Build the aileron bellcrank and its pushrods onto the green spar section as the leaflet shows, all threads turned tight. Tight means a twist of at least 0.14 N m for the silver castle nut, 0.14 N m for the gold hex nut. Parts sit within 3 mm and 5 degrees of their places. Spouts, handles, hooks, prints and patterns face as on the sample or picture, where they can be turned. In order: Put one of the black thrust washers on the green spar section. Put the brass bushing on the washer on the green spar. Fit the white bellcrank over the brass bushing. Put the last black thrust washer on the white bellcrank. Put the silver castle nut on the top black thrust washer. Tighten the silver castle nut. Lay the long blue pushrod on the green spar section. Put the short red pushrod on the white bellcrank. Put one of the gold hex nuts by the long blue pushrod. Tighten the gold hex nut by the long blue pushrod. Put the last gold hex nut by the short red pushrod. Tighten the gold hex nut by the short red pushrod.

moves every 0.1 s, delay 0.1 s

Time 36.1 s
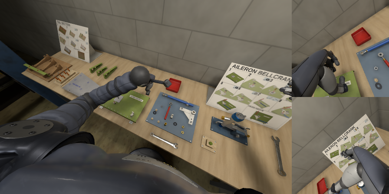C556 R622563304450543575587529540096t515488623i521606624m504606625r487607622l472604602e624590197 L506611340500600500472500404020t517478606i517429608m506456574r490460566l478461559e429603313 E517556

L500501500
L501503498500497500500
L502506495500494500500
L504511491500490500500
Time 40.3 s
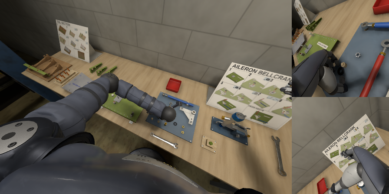C556 R622563304450543575587529540096t515488623i521606624m504606625r487607622l472604602e624590197 L515654322500600500556500417016t517475606i517431607m506456574r490460566l478461559e457584327 E517556

Li500505500
Lt500498500
Li500504500
Lt500497500i500505500
Lt500497500
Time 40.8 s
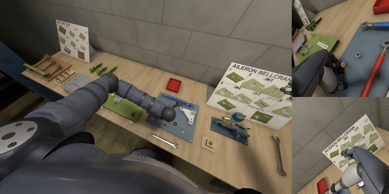C556 R622563304450543575587529540096t515488623i521606624m504606625r487607622l472604602e624590197 L515654322500600500556500417010t517472606i518437607m506457574r490460566l478461559e457585327 E517556

Lt500499500i500501500
Lt500498499i500502499m500500499r500500499l501500499
Lt501497498i501503498m500500497r500500497l501500497
hold
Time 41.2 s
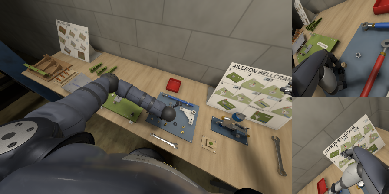C556 R622563304450543575587529540096t515488623i521606624m504606625r487607622l472604602e624590197 L515654322500600500556500417009t517471607i518437608m506457573r490460566l479461559e457584327 E517556

Lt501496498i501505498m500500497r500500497
Lt500496498m500500497r500500497l500500498
Lm500500497l500500498
L500499500m500500497r500500497l500499498
